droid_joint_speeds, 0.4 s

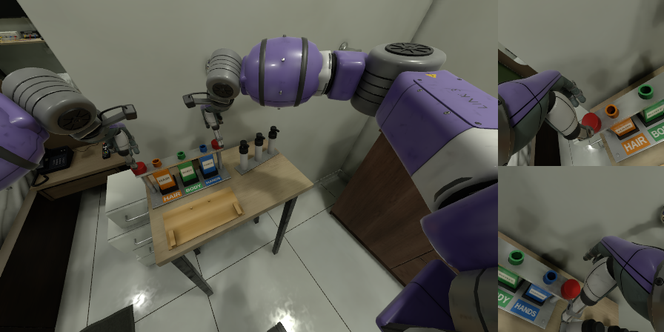R joints 129 43 -97 97 -117 66 -119, 630 -156 156, 0 0 -100, 100 0 0, 71, tips 16 -11 123, 16 106 124, 6 44 80, -10 40 66. L joints 117 32 -79 94 53 -79 63, 629 77 155, 0 -2 -100, -100 0 0, 47, tips 15 -16 125, 24 -78 126, 6 -78 125, -10 -40 66. Torso joints 333. Base. Head -29 45. Camera 184 -39 455, 62 -34 -70, -48 -88 0

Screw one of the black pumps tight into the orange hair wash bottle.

[0.00, 0.02, -0.01, 0.04, -0.05, 0.07, 0.13, 0.40, -0.002, 0.034, 0.003, -0.003, -0.020, 0.004, 0.000, 0.000, -0.005, 0.000, 0.000, 0.000, 0.00, 0.06, 0.01, 0.09, 0.01, -0.03, 0.02, 0.51, 0.000, 0.000, 0.000, 0.000, 0.000, 0.000, 0.000, 0.000, 0.000, 0.000, 0.000, 0.000, 0.000, 0.000, 0.000, 0.000, 0.00, 0.00]
